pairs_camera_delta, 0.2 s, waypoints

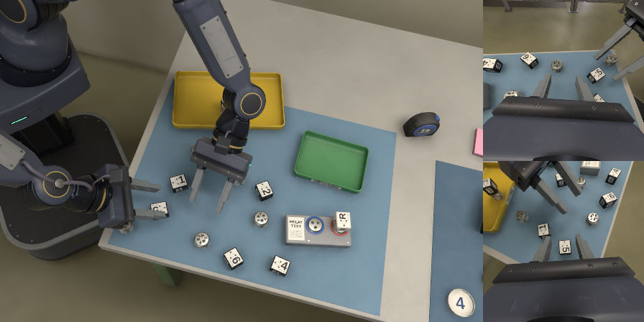R -175 82 831, 65 17 74, 23 88 -41, 48. L -72 82 841, -34 90 26, -92 -38 12, 48. Camera 865, 6 -43 -90

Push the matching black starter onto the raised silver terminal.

R: position x=+0 y=+0 z=+0 | L: position x=-5 y=+34 z=-13 rotation rx=-4.0 ry=-3.8 rz=-4.8
